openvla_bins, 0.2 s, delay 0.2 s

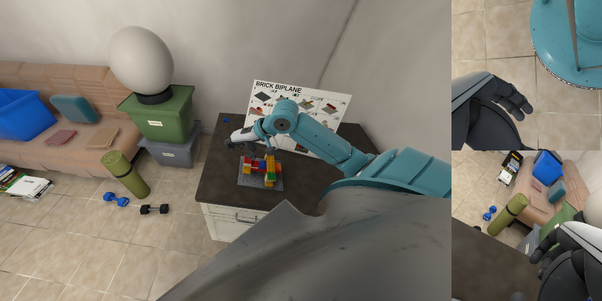R 52 15 561, 0 66 75, -89 -34 30, 28, tips 17 17 107, 16 77 107, 6 44 74. L -171 866 491, 34 93 15, 44 -2 -90, 52, tips 15 -13 124, 21 -80 125, 4 -80 125. Base. Head -34 49. Camera 1494, 0 -66 -75

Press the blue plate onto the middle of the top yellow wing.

128 128 128 128 128 128 76 128 128 128 128 128 128 128 128 128 128 128 128 128 128 128 138 128 128 128 128 128 128 128 128 128 162 127 132 128 128
